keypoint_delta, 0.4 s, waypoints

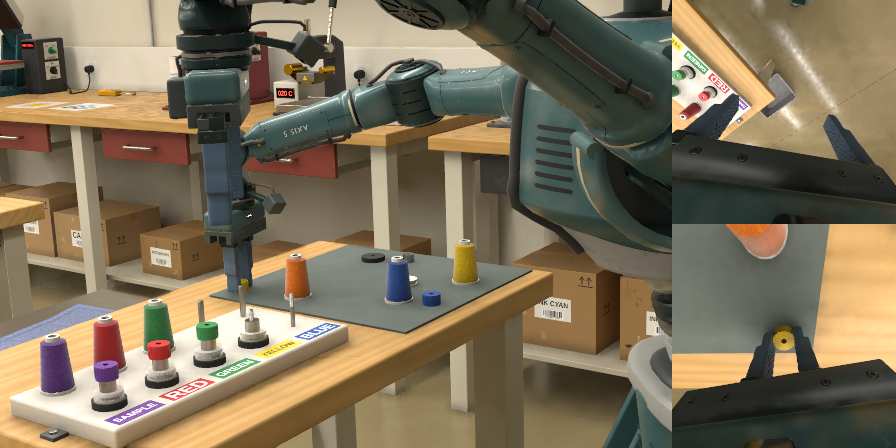R -173 464 1677, 0 100 0, -42 0 -91, 25. L -111 199 1013, 0 100 0, 0 0 -100, 110. Base. Camera 479, -1 22 98, 100 5 0

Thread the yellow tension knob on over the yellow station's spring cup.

R500461495490501478512501522 L500500500 B500500500
